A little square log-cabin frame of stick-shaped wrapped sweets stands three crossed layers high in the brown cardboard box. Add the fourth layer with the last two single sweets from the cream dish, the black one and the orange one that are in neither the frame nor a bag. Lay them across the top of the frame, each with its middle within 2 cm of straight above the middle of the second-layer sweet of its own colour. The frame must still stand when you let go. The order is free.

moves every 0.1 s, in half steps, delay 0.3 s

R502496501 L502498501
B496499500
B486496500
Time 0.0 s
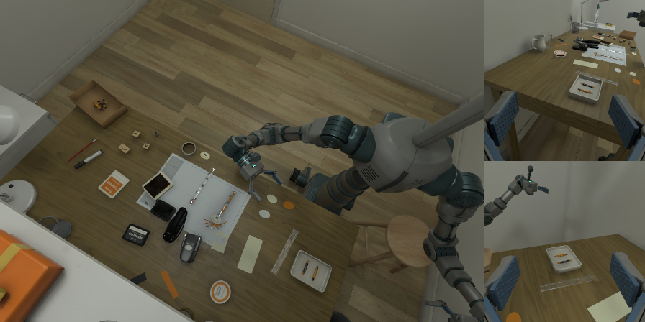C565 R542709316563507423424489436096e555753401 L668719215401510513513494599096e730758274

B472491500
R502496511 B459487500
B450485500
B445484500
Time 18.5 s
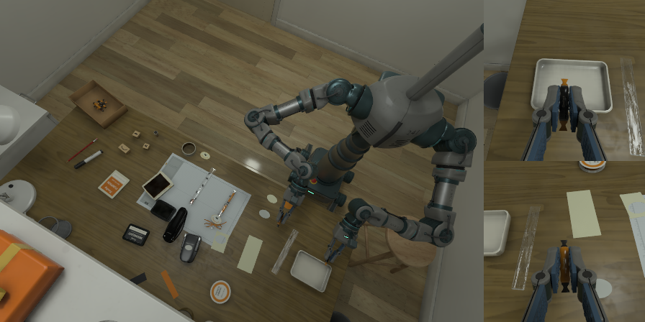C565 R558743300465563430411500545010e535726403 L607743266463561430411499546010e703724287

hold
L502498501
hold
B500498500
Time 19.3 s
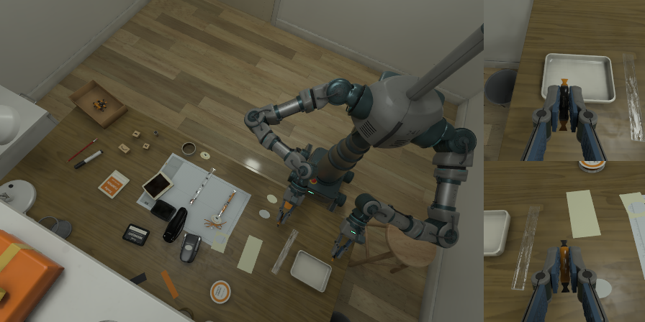C565 R557742300465563430411500545010e533726403 L609741269464561430411499545010e703724287

B500474497
B500470496
B499465496
B499462496
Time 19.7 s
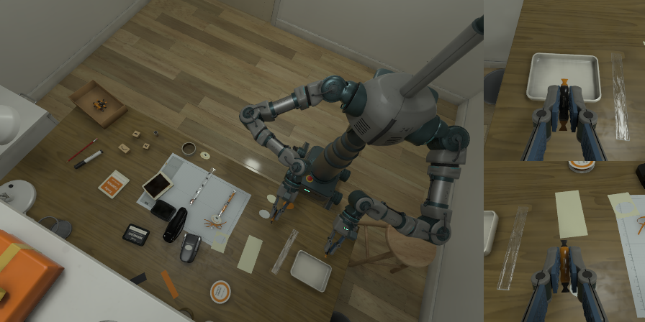C565 R550742304464563431411500546010e528726407 L602741272463561430411500546010e697724289

B500458495
B500454494
L499498502 B499450494
B499446494
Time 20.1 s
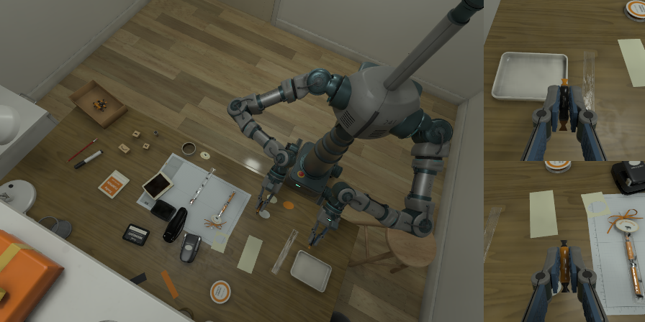C565 R533742314463563431412500547010e511726418 L584741282462561431412500547010e678724298

B499443494
B499441493
B499438492
B499435492
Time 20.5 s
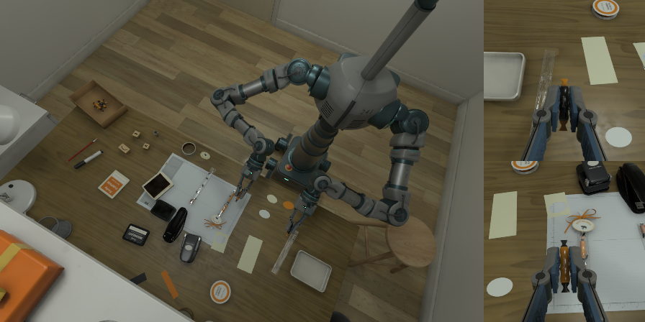C565 R513742326462563432412500548010e496726428 L564741292461561431413500549010e662724306

B499433492
B499431492
B499429492
B499427492
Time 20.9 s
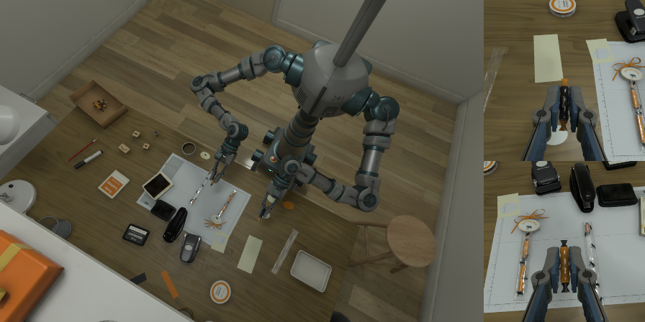C565 R483743345461563433414500551010e466726449 L533741310460561432414500551010e629724322

B499427491
B499427491
B499427491
B499426491
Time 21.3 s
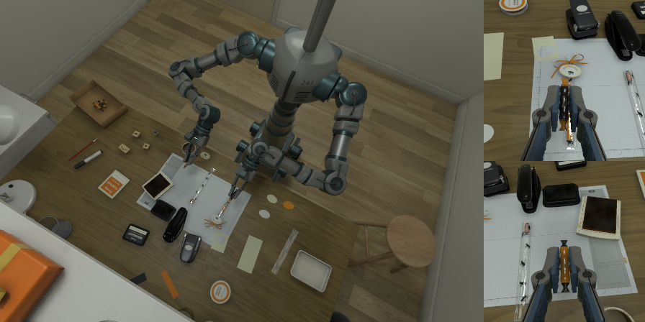C565 R454743365459563434415500553010e440726470 L503741329458561433415500553010e598724338

B499425491
B499426492
B499427492
B499429492
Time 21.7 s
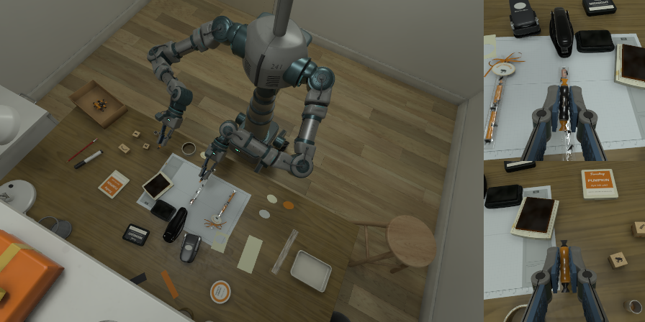C565 R428743383457563435416500555010e419726485 L476741346456561434417500555010e576724351

B499430491
B499432491
B499433492
B499436493
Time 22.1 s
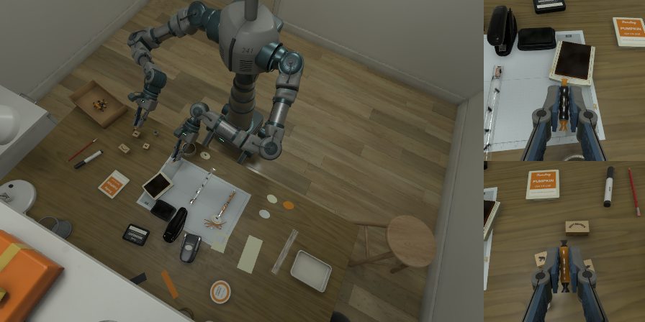C565 R399743404456563436418500557010e393726507 L446741366455561435418500557010e546724368

B499438493
B499440493
B499443493
B499447494
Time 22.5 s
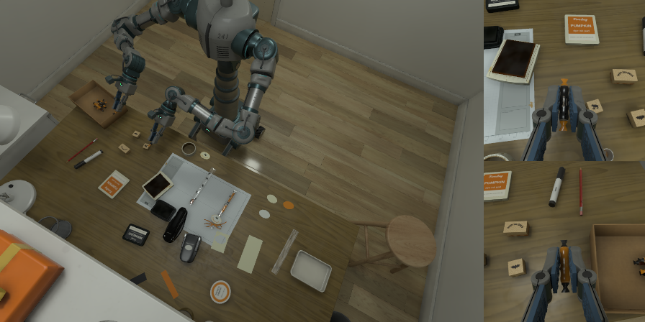C565 R370743427454563437419500559010e365726532 L416741387453561437420500559010e513724389

B499451494
B500454494
B500459495
B499463496
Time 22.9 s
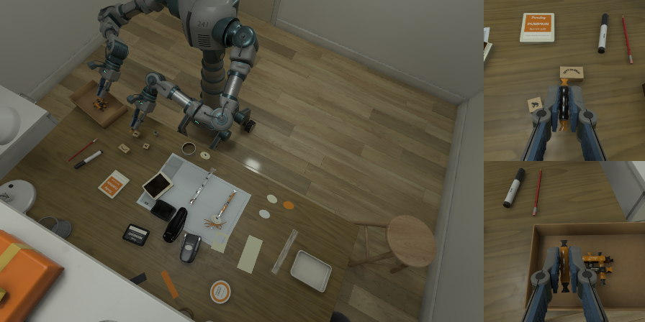C565 R352743442453563438420500560010e350726545 L397741402452561437421500561010e497724400

B499466496
B500470497
B500475497
B500480497
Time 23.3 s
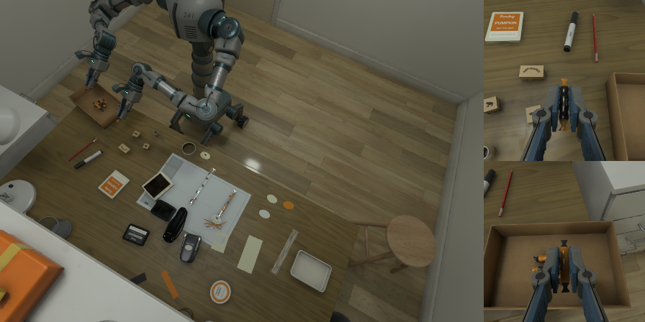C565 R336743456452563439421500562010e333727561 L380741415451561438422500562010e477724413

B500485498
B500489499
B500494499
hold
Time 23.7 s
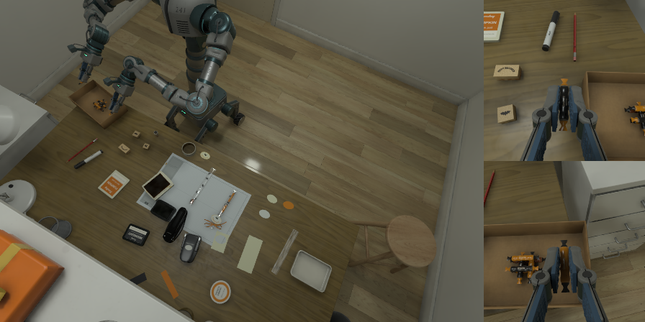C565 R328743463452563439422500562010e326727568 L372741422450561439422500563010e469724419

hold
hold
hold
hold
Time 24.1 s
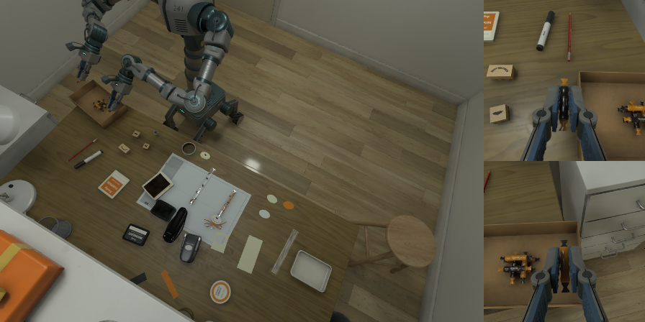C565 R326743464451563439422500563010e325727569 L371741422450561439422500563010e468724420

R508504491
R517514478
R525520466
R531524460
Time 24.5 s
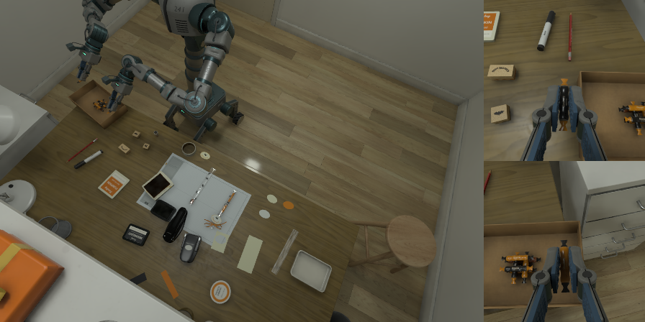C565 R327743463451563439422500563010e326727568 L371741422450561439422500563010e467724420

R536528452500498500500
R538534449
R533536457
R525536469500500500500
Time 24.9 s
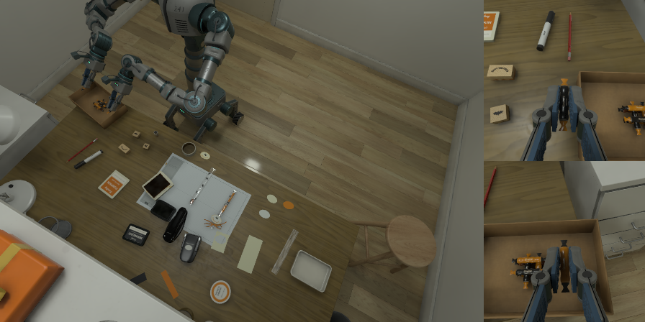C565 R333749454452563439422500562010e329732559 L371741422450561439422500563010e467724420

R515532484
R505528496
R502520501
R502512501
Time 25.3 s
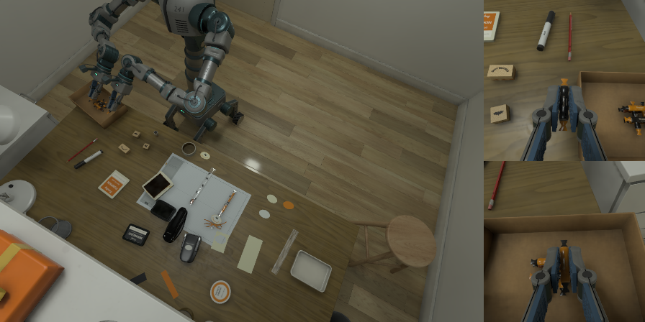C565 R338758447452563439422500562010e333737552 L371741422450561439422500563010e467724420

hold
R503498502
hold
hold
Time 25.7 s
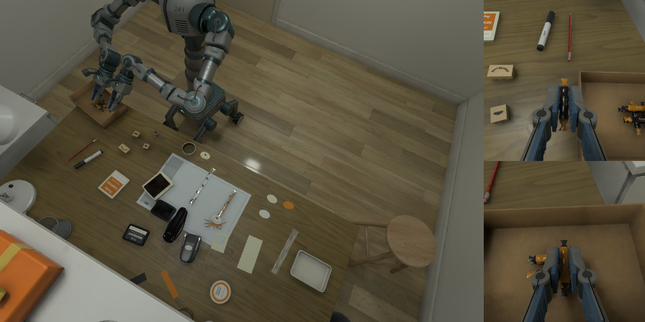C565 R338761447452563439422500562010e334738553 L371741422450561439422500563010e467724420

hold
hold
R503496499
R504496498
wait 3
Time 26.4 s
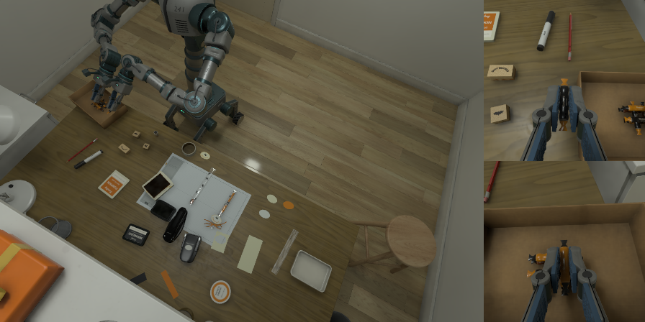C565 R338761447452563439422500562010e334738553 L371741422450561439422500563010e467724420

R502500501
R502502501
R502502501
R502500501500500500505
hold
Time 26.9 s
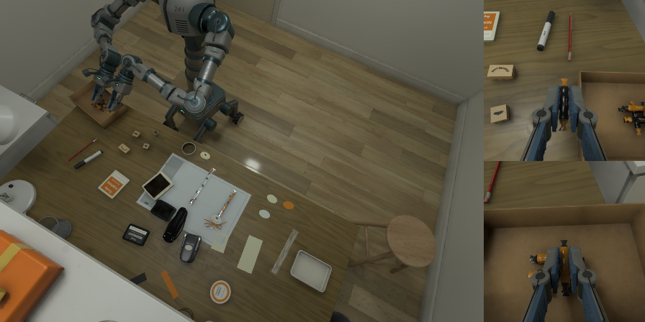C565 R338762446452563439422500562010e334739553 L371741422450561439422500563010e467724420

hold
hold
hold
R503488499
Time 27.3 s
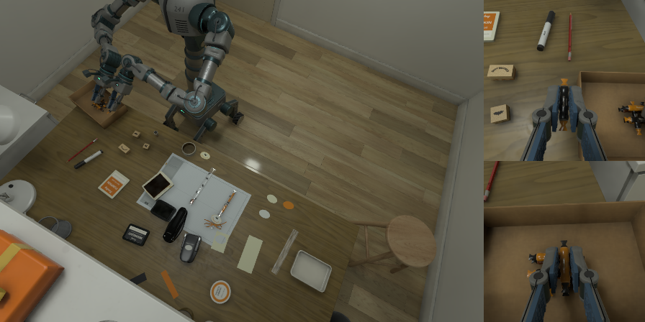C565 R338762446452563439422500562015e334739553 L371741422450561439422500563010e467724420

R502478501
R502462501
R496450507 L501498503
R477446523 L492508519
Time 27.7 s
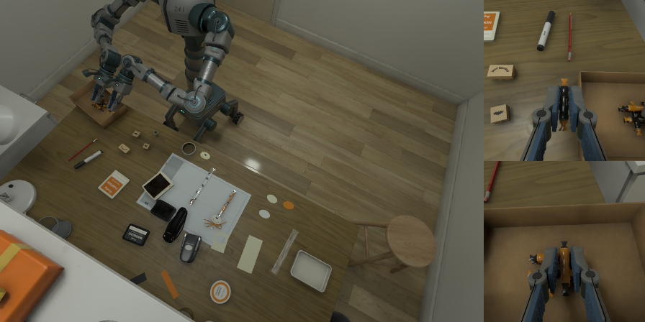C565 R338760446452563439422500562015e334738552 L371741422450561439422500563010e467724420

R456448541500500500530 L481520536
R439458556 L472530551500498500500
R431468562500500500540 L468534556
R433474561500498500535 L473530549
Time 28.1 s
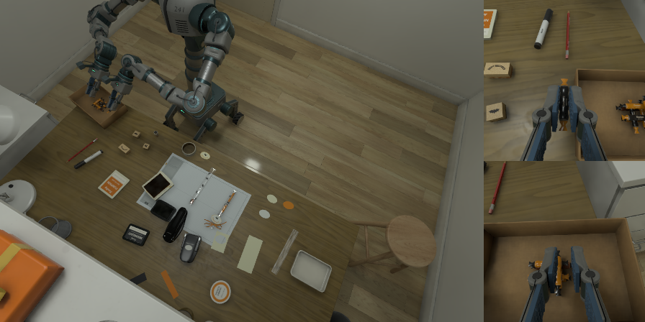C565 R333750451452563439422500562019e329732556 L369744426450561439422500563010e464725422

R438476558 L481520536
R450478546 L492508519
R464482534 L501500506
R482490517 L504498501500498500500
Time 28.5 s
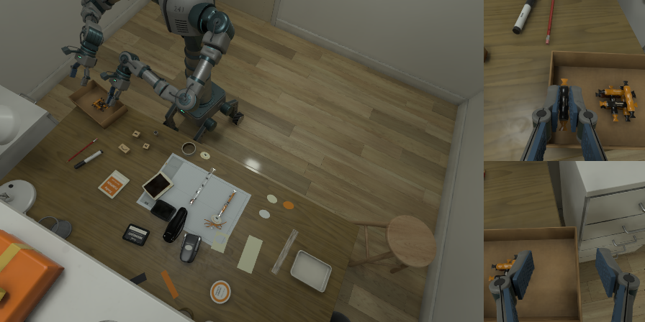C565 R318744464453563439421500561069e324723574 L362751436451562438422500562010e456729428

hold
hold
hold
L485498505
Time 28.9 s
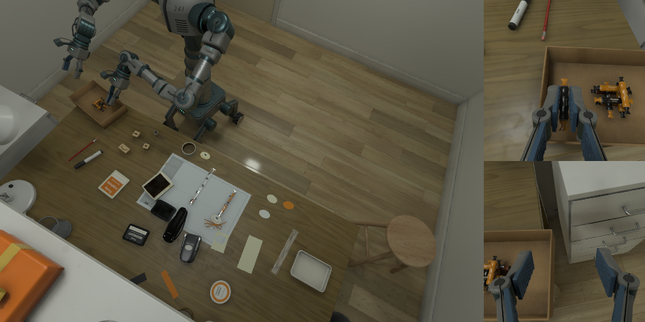C565 R313743469453563439421500561069e323720580 L362751437451561438421500562010e455730429

L467502510
R502496501 L452504514
L443504518499502502500
L443508518
L451514516
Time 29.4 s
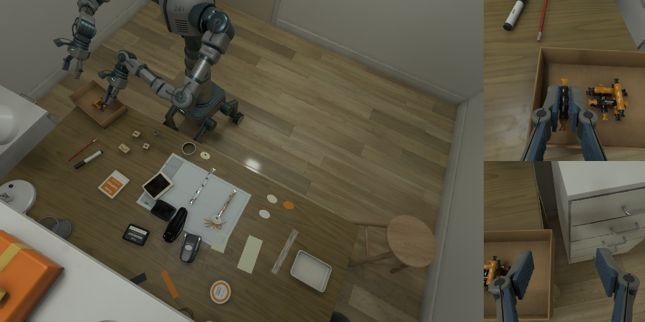C565 R313743469453563439421500561069e323720580 L357752438452562438421500561010e450729432

L470522509
L489528505
L502524501
L504514501
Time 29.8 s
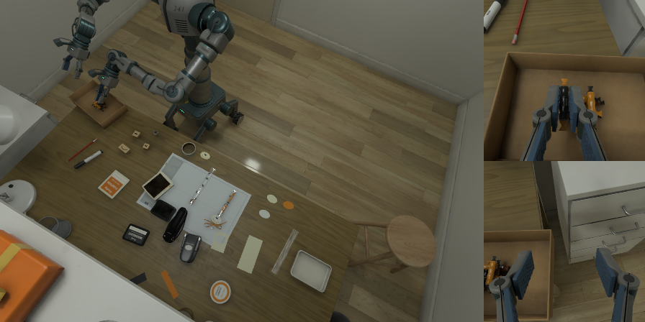C565 R313743469453563439421500561069e323720580 L345755442451561438421500562010e442729438

L503506499
hold
hold
hold
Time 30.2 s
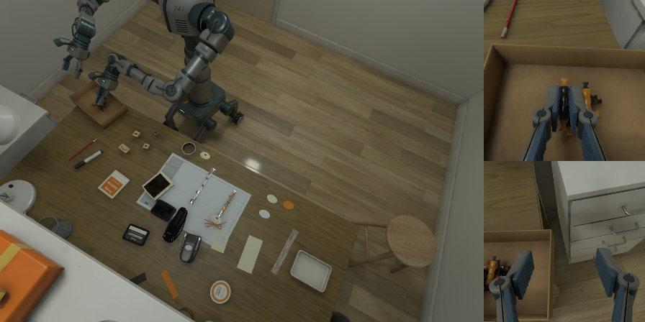C565 R313743469453563439421500561069e323720580 L344760442451561438421500562010e442731439

L503498502
L505500503501498498500
L503500502
L502500501500500500505
hold
